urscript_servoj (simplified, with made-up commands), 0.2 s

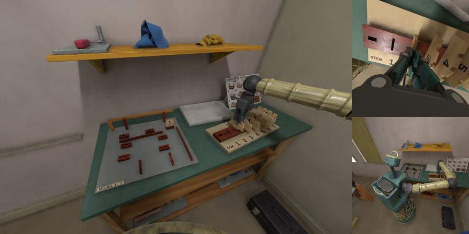R joints 117 59 66 99 -77 -87 11, 747 -386 1037, 0 0 -100, 45 -89 0, 6. Torso joints 619. Base. Head 1 36. Camera 138 1 1484, 81 2 -58, 2 -100 0
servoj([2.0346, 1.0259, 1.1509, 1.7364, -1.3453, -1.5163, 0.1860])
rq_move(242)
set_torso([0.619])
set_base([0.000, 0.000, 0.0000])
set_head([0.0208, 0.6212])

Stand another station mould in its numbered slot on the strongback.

servoj([2.0306, 1.0273, 1.1473, 1.7383, -1.3481, -1.5096, 0.1773])
rq_move(255)
set_base([0.000, 0.000, -0.0002])
set_head([0.0196, 0.6210])
